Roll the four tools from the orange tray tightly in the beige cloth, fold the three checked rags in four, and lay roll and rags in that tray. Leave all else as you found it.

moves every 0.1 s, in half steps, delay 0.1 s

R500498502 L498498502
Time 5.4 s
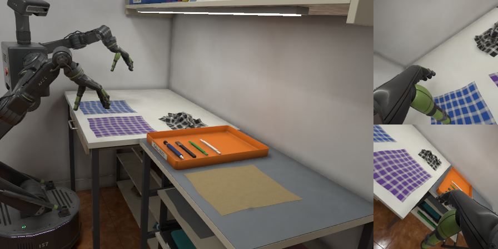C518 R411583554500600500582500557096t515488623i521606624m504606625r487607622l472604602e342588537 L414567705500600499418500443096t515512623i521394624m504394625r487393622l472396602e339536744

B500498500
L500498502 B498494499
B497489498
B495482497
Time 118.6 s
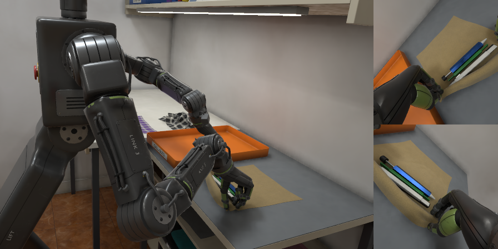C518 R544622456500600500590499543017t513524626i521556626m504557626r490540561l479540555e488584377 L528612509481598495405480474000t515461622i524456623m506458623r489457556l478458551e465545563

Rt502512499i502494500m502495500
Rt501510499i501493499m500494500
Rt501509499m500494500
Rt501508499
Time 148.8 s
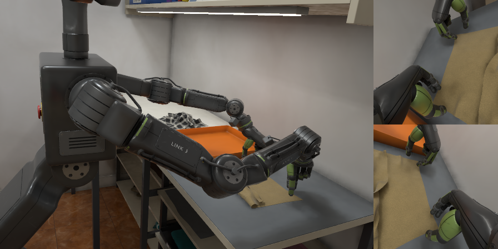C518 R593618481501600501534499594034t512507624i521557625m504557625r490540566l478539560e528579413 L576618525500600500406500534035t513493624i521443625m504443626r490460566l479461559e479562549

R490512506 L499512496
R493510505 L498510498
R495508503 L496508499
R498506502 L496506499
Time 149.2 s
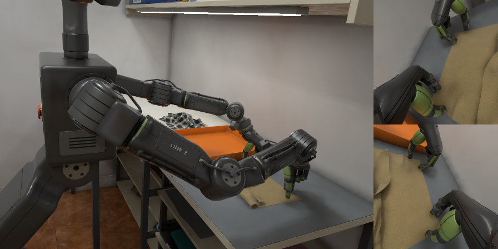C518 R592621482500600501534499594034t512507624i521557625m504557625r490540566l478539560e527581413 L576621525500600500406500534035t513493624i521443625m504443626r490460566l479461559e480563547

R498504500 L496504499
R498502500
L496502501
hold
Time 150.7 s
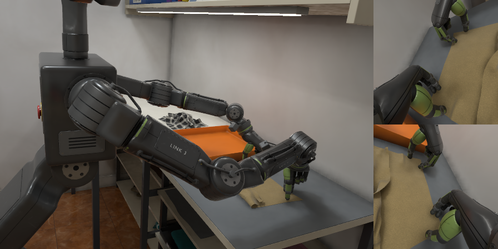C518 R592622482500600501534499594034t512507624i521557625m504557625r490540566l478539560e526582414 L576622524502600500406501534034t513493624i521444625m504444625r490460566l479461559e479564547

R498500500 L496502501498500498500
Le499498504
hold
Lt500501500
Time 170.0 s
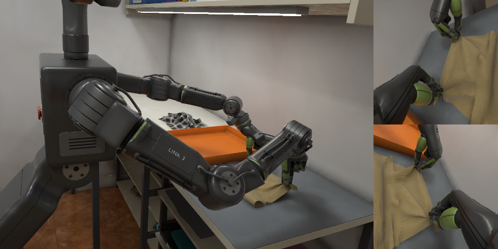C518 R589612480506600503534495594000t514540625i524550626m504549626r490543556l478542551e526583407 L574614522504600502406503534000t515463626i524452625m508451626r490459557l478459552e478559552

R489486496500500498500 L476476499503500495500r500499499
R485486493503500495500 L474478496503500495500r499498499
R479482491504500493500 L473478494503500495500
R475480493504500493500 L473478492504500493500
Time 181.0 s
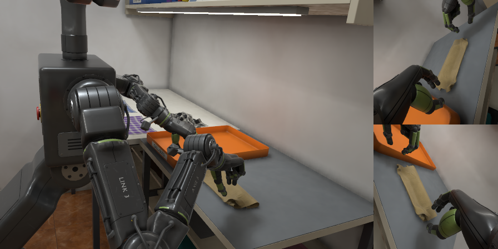C518 R538605452528595512551474582035t516522625i523571626m506572625r490540566l479539559e490598362 L511605508527595514406524525031t515476624i524431625m507431625r490460566l479461559e446564579

R502478500499514514500 L491478512492492510500
R500486500499508506500 L494486507
hold
R498496500500500500500 L498498500500500502500
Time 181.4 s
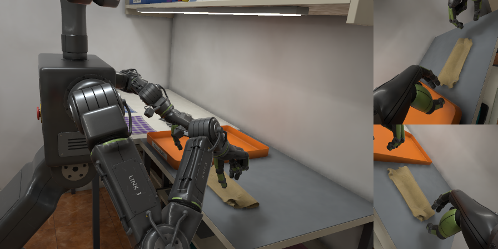C518 R538601452519598509562481576035t516522625i523571626m506572625r490540566l479539559e497598368 L509601511519598509403517518031t515476624i524431625m507431625r490460566l479461559e444560581

hold
L498498500
hold
R499500504500502500500t499489500i501512500m500512500 L497496503500498500500
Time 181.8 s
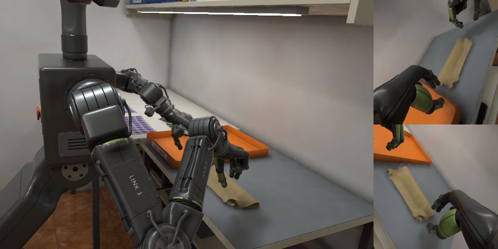C518 R538600452519598509562481576035t516522625i523571626m506572625r490540566l479539559e497598368 L509601511518598509403516518031t515476624i524431625m507431625r490460566l479461559e445560581

R501502513500504502500 L497494514498494502500
R507502526499510506500 L495490532497488505500
R512504541498516508500 L495488550494482509500
R513506554498520508500 L495484562492478510500
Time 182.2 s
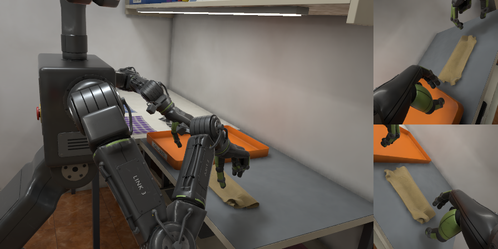C518 R539601456516598508566484573057t514512625i524583626m507583625r490540566l479539559e499599372 L509599515515599509402514511031t515476624i524431625m507431625r490460566l479461559e443559582

R514506558498522508500 L493482568491474512500
R514506558498522510500 L493482570491474512500e457474517
R514508558498522510500 L493482568491474512500e457472517
R512510556498520508500 L493482562494478511500
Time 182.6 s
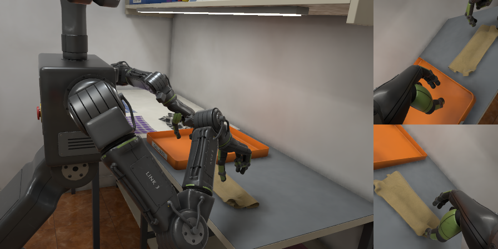C518 R543603468509599504578490562058t515511625i524583626m506584625r490540566l479539559e506603390 L507596530505600503400505492031t515476624i524431625m507431625r490460566l479461559e434555586

R511514552499520506500 L491486551496482507500
R508518547499518506500 L491490543499486504500
R505524542499518506500 L490492535500488502500
R504524540499516504500 L490494528500492500500
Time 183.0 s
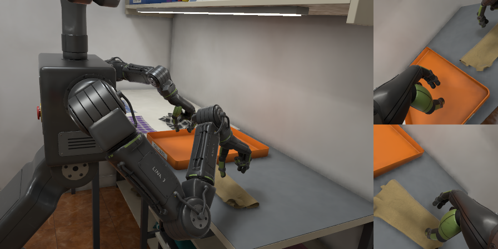C518 R545608481503600501588497548058t515511625i524583626m506584625r490540566l479539559e509604407 L505594542500600500402500478031t515476624i524431625m507431625r490460566l479461559e425551589

R504524538499514504500 L488494526500492500500
R504518529499512504500 L489496520500494500500
R502512521500508502500 L495496513500496500500
R500506510500504502500 L497496505
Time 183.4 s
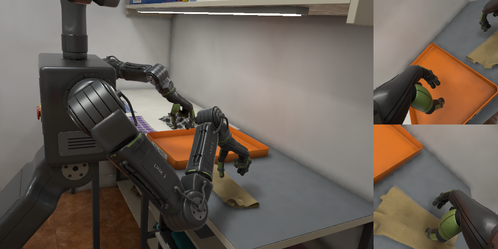C518 R545613488500600500591500540058t515511625i524583626m506584625r490540566l479539559e508605415 L503593547500600500403500474031t515476624i524431625m507431625r490460566l479461559e421550589

R500502502
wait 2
L500498498
hold
R501498496
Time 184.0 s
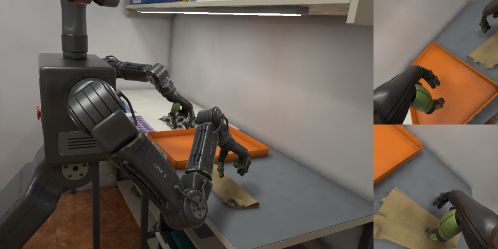C518 R545613488500600500592501540058t515511625i524583626m506584625r490540566l479539559e508605416 L503593547500600500403500474031t515476624i524431625m507431625r490460566l479461559e420550589

hold
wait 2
L498498498
Re497496497 Le500494500
R498500498e493492494 L498500498e500490500
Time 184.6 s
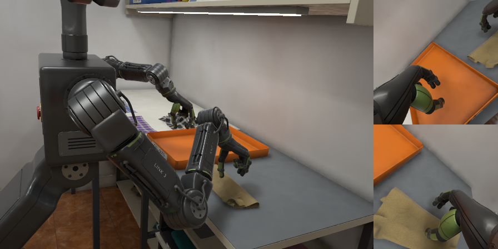C518 R546613488500600500592501540058t515511625i524583626m506584625r490540566l479539559e508605415 L503593547500600500403500474031t515476624i524431625m507431625r490460566l479461559e420550589

Re490486492 Le500486500
Re488482489 Le500484500
Re488478487 Le500480498
Re486476487 Le500478498
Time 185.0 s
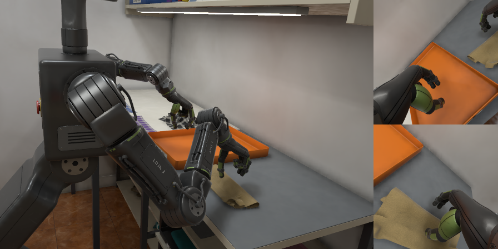C518 R546613488499600500592501540058t515511625i524583626m506584625r490540566l479539559e506601413 L503593547500600500403500474031t515476624i524431625m507431625r490460566l479461559e420546589

Re485472486 Le500476498
R501500496e485470486 Le500474498
Re485470486 Le500476498
Re484470488 Le500476498
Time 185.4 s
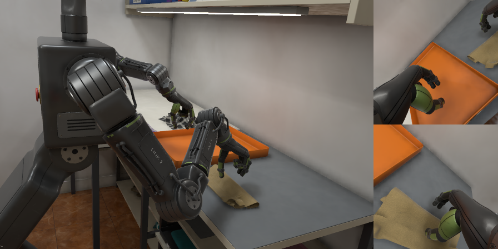C518 R546613488500600500592501540058t515511625i524583626m506584625r490540566l479539559e502594411 L503593547500600500403500474031t515476624i524431625m507431625r490460566l479461559e420541589

R498498498e486470491 L498496498e500476498
Re490472492 Le500480498
R498498498e491476494 Le502484498
Re493480496 Le502486498
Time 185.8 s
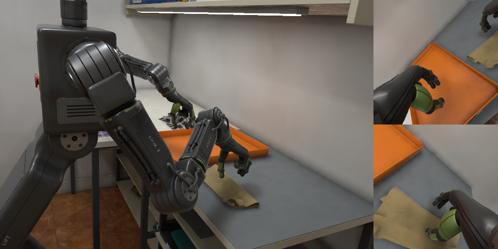C518 R546613488499600500592501540058t515511625i524583626m506584625r490540566l479539559e500588409 L503593547500600500403500474031t515476624i524431625m507431625r490460566l479461559e420536588

L499496496
R498496498e497492497 Le502494498
hold
hold
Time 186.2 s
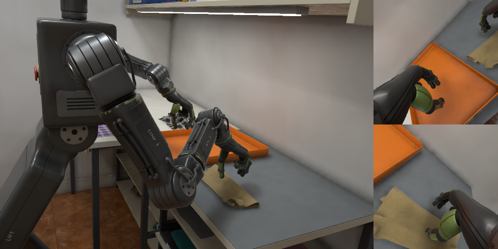C518 R546613488499600500592501540058t515511625i524583626m506584625r490540566l479539559e499587409 L503593547500600500403500474031t515476624i524431625m507431625r490460566l479461559e420535588

R498500498
hold
hold
R498500498
R498504498
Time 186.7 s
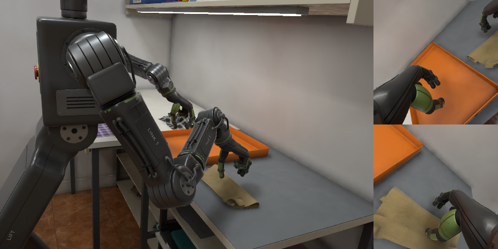C518 R546613488500600500592501540058t515511625i524583626m506584625r490540566l479539559e499586409 L503593547500600500403500474031t515476624i524431625m507431625r490460566l479461559e420535588

R498510498
R500516498
R498520500500502498500
R498522500
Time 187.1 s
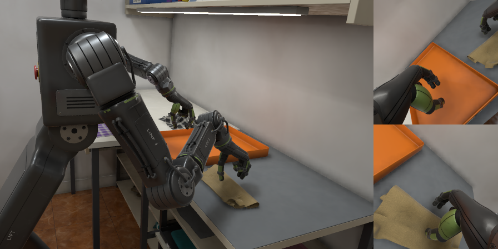C518 R546617488500600500592500539058t515511625i524583626m506584625r490540566l479539559e498587408 L503593547500600500403500474031t515476624i524431625m507431625r490460566l479461559e420535588

R498520498
R498518498
R498512498502502500500
R498506498
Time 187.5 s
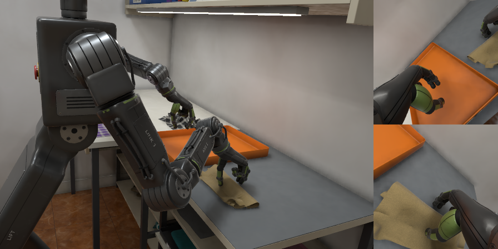C518 R545621488500600500592500539058t515511625i524583626m506584625r490540566l479539559e496588408 L503593547500600500403500474031t515476624i524431625m507431625r490460566l479461559e420535588

R500502498
hold
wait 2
Rt500506500i499495500m500495500
hold
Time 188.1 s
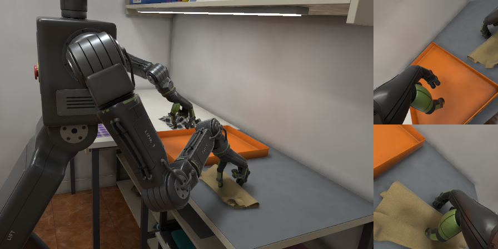C518 R546622488500600500593500538058t515511625i524583626m506584625r490540566l479539559e496588408 L503593547500600500403500474031t515476624i524431625m507431625r490460566l479461559e420535588

Rm500495500
Rt500504500i500495500m500495500
Rt500504500i500495500m500495500
Rt500504500i500494500m500495500
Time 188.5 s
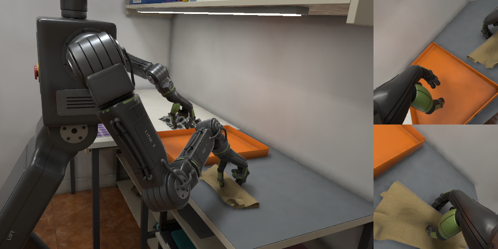C518 R546622488500600500593500538045t515517625i523577626m506577625r490540566l479539559e496588408 L503593547500600500403500474031t515476624i524431625m507431625r490460566l479461559e420535588

Rt500504500i500494500m500495500
Rt500505500i500494500m500495500
Ri500493500m500494500
Rt501501499i500492499m500494499
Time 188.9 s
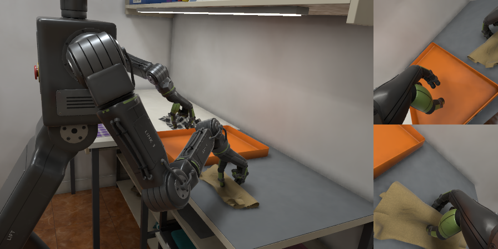C518 R546622488500600500593500538041t514518625i524573626m507573626r490540566l479539559e496588408 L503593547500600500403500474031t515476624i524431625m507431625r490460566l479461559e420535588

Ri500491499m500493499
Ri500497499m500493499
Rt500502500m500494500
Rt500502500m500494499
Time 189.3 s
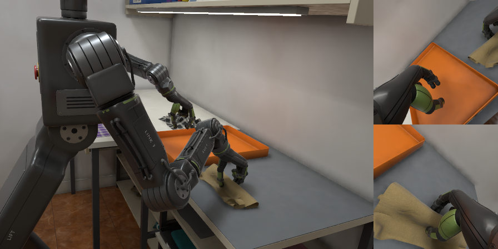C518 R546622488500600500593500538040t515514624i524569626m507569626r490540566l479539559e496588408 L503593547500600500403500474031t515476624i524431625m507431625r490460566l479461559e420535588

Rt500506500i499496500m499497499
Rt501511499i499494499m499495498r500501498l500500499
Rt501515498i499492498m499493497r500500497l501500497
Rt501515498
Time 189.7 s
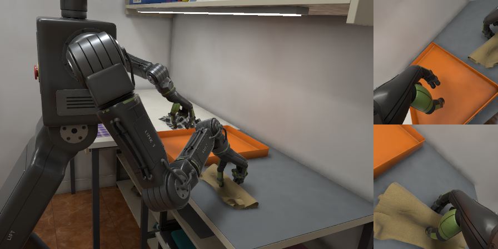C518 R546621488500600500593500538039t515514625i524568626m506568626r490540565l478539559e496588408 L503593547500600500403500474031t515476624i524431625m507431625r490460566l479461559e420535588

Rr500500497
Rr500500497l501500498
Rl500500498
Rr500500497l500500498
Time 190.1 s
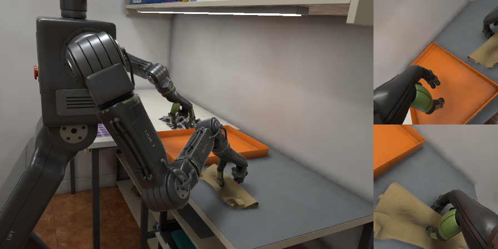C518 R546621488500600501593500538038t515514624i524567625m506567625r490540562l479539556e496588408 L503593547500600500403500474031t515476624i524431625m507431625r490460566l479461559e420535588

Rl500500498
Rr500501497l500501498
Rl500501498
Rl500501498
Rr499501499
Rt501513499i499495499m500496499
R497502495t501508499i500502500m500503500r500500503l500500503
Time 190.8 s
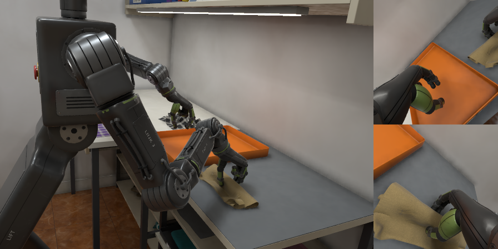C518 R546621488500600500593500538038t515514624i524567625m506567625r490541557l478541552e496588408 L503593547500600500403500474031t515476624i524431625m507431625r490460566l479461559e420535588

R495502495t500502500i500509500m500510500r500499504l501499507
R495502495t500499500i500511500m500512500r500499508
Rt500498500i500510500m500510500l500500503
R497500497i500505500m500505500l500500502
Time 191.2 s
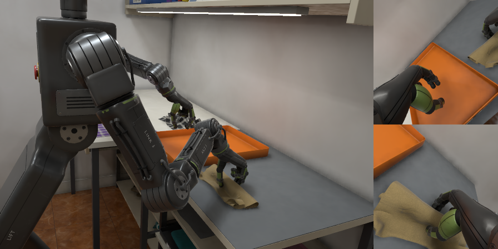C518 R545622488500600500593500538049t515515624i524578625m506579625r490540564l479540558e496588408 L503593547500600500403500474031t515476624i524431625m507431625r490460566l479461559e420535588

R495500497m500501500r500500502
R497500497
R498500498
R498502498
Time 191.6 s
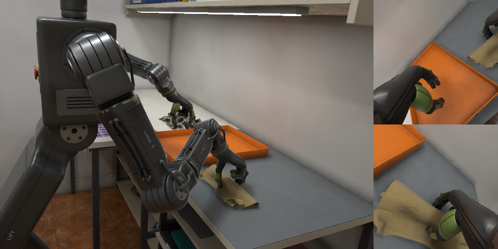C518 R544622488500600500593500538051t515514624i524580625m506580625r490540566l479540559e495588407 L503593547500600500403500474031t515476624i524431625m507431625r490460566l479461559e420535588

hold
hold
Rt500505500i500495500m500495500
hold
Rt500505500i500495500m500495500
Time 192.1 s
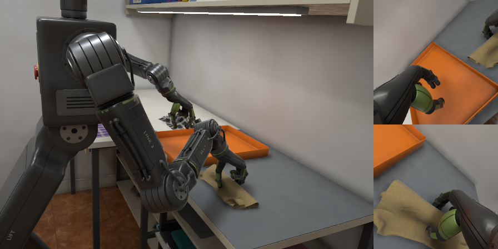C518 R544622488500600500593500538045t515517624i524576626m506576625r490540566l479540559e495589407 L503593547500600500403500474031t515476624i524431625m507431625r490460566l479461559e420535588

R498500498t500504500i500495500m500495500
Rt500504500i500495500m500495500
Rt500504500i500494500m500495500
Rt500505500i500494500m500495500
Rt500501500i500493500m500494500
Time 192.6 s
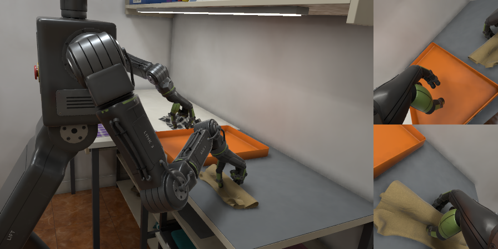C518 R544622488500600500593500538041t515518625i524573626m506574626r490540566l479540559e495589407 L503593547500600500403500474031t515476624i524431625m507431625r490460566l479461559e420535588

Ri500492500
Ri500491499m500494499
Ri499490499m500493499
Rt501503500i499493499m500494500
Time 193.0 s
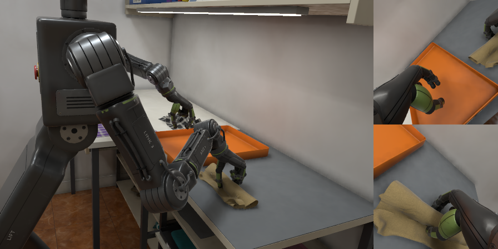C518 R544622488500600500593500538038t514515625i525568626m506569626r490540566l479540559e495589407 L503593547500600500403500474031t515476624i524431625m507431625r490460566l479461559e420535588

Rt501502500i499496499m500494500
Rm500493499
Rm500492499
Ri500497499m500496498
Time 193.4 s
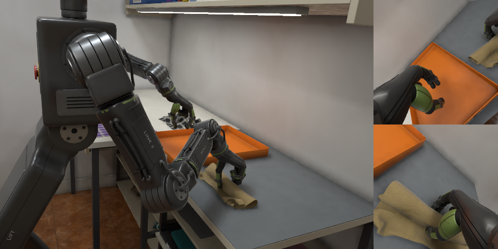C518 R544622488500600500593500538038t515513625i524566626m507567627r490540566l479540559e495589407 L503593547500600500403500474031t515476624i524431625m507431625r490460566l479461559e420535588

Rt501509499i499495499m499495498r500500499
Rt501514498i499493498m499493496r500500497l500500498
Rt501515498i499492498m499492497
Rr500500497l501500497
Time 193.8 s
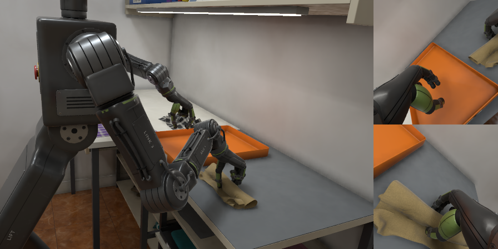C518 R544622488500600500593500538038t515513625i524566626m506566626r490540565l479540559e495589407 L503593547500600500403500474031t515476624i524431625m507431625r490460566l479461559e420535588

Rr500500497
Rl501501498
Rr500500497l500500498
Rl500500498
Rr500501497l500500498
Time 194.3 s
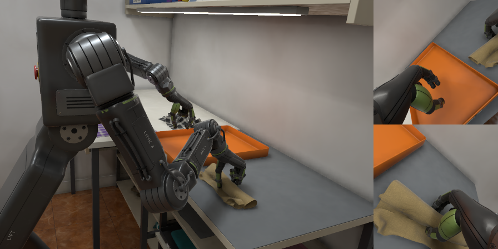C518 R544622488500600500593500538037t515513625i524565626m506566626r490540560l479540554e495589407 L503593547500600500403500474031t515476624i524431625m507431625r490460566l479461559e420535588

Rr500501497l500501498
Rl500501498
Rr500501498l500501498
hold
R498498498r500501499l500501499
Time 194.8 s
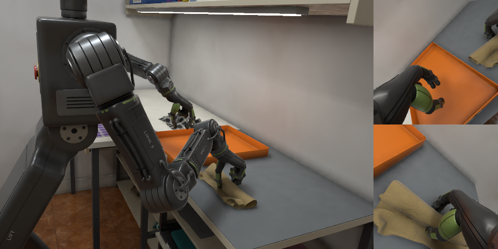C518 R544622488500600500593500538037t515513625i524565626m506566626r490541557l478541552e495589407 L503593547500600500403500474031t515476624i524431625m507431625r490460566l479461559e420535588

R498496498500500500500r499502499
R500490498500500502500
R500486498497500503500
R500482498497500503500
R500482498499500506500
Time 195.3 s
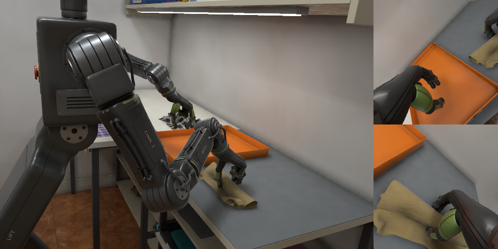C518 R544621488498600499593502538037t515513625i524565626m506566626r490543556l478542551e496588408 L503593547500600500403500474031t515476624i524431625m507431625r490460566l479461559e420535588

R502478498496500507500
R506474501496500511500
R506470501493498515500
R508466502492498517500
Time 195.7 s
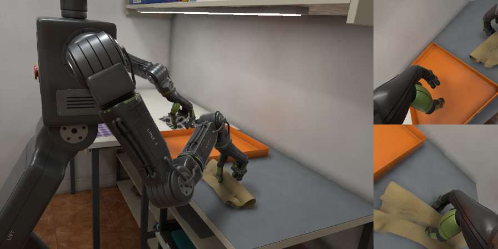C518 R544617488492600496592509538037t515513625i524565626m506566626r490543556l478542551e499587411 L503593547500600500403500474031t515476624i524431625m507431625r490460566l479461559e420535588

R507466504492500517500
R510468502492500517500e533474528
R512466503492498517500e541466519
R512466503495498515500e543462518
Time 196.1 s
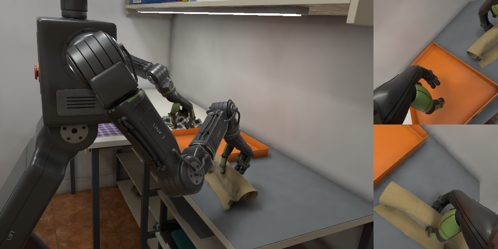C518 R546610489478597490589524538037t515513625i524565626m506566626r490543556l478542551e507580418 L503593547500600500403500474031t515476624i524431625m507431625r490460566l479461559e420535588

R514466503495500515500e539462521
R516466503493500515500e538460523
R515466505495500513500e539456519
R513470505495500513500e534458513
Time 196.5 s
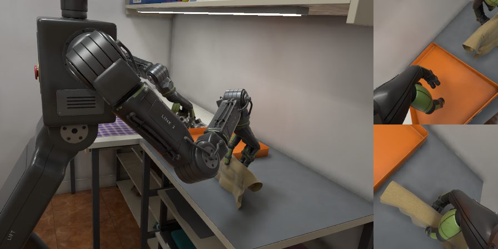C518 R549604490469594485586534538037t515513625i524565626m506566626r490543556l478542551e513574421 L503593547500600500403500474031t515476624i524431625m507431625r490460566l479461559e420535588

R510476500496500509500e527464510
R506484499497498505500e517476506 L498498498
R504490499500500502500e510486502
hold
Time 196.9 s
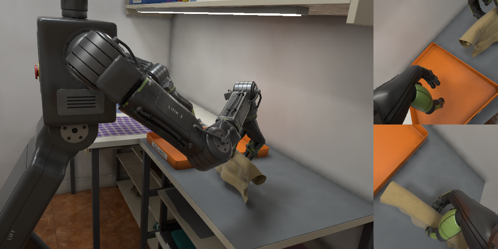C518 R551599491462591482583542537037t515513625i524565626m506566626r490543556l478542551e519566423 L503593547500600500403500474031t515476624i524431625m507431625r490460566l479461559e420535588

hold
hold
hold
hold
